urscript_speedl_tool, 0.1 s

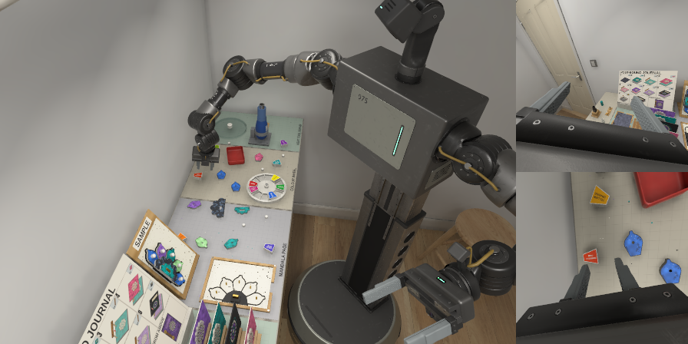R -230 1115 1213, -16 95 27, 99 15 4, 46. L 220 610 292, -92 15 -37, -27 44 86, 110. Base. Camera 1199, 0 69 73, 100 0 0

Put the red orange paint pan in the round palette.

speedl(in_tool([0.002, -0.097, 0.102, -0.15, 0.24, 0.10]), a=5) # right
rq_move(149) # right
speedl(in_tool([0.000, 0.000, 0.000, 0.00, 0.00, 0.00]), a=5) # left
rq_move(0) # left
set_base([0.000, 0.000, 0.00])
